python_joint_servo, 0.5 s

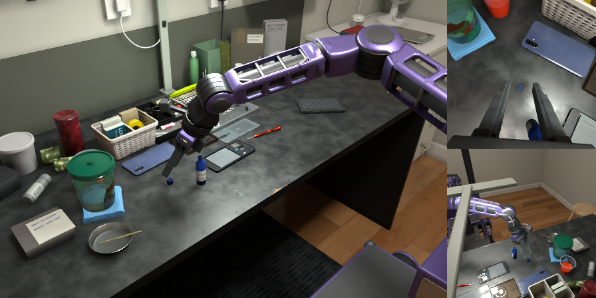R joints -164 -74 -105 85 -92 55 -135, 646 286 52, 42 23 -88, 47 -88 -1, 36. Torso joints 10. Camera -25 716 614, 62 -56 -54, -67 -74 0
arm.servo_j([-2.854, -1.286, -1.831, 1.485, -1.608, 0.954, -2.360])
arm.gripper.move(0.036)
torso.move(0.010)

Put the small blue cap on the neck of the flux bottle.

arm.servo_j([-2.856, -1.342, -1.827, 1.484, -1.672, 0.956, -2.342])
arm.gripper.move(0.028)
torso.move(0.011)
